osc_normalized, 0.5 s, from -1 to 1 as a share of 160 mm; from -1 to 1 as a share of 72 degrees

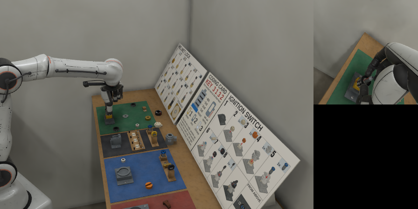R 613 12 54, -2 -1 -100, 59 80 -2, 11, tips 24 42 154, 25 87 156, 9 62 97, -14 58 87, -31 57 78. Base. Camera -207 -997 800, 66 57 -49, 64 -76 -1

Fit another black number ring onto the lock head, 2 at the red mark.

[0.004, 0.001, 0.001, 0.003, -0.003, -0.007, 0.79, -0.003, -0.032, 0.005, -0.002, 0.029, 0.005, 0.000, 0.000, 0.000, 0.001, -0.001, 0.005, 0.000, 0.000, 0.000, 0.000, 0.000, 0.000]
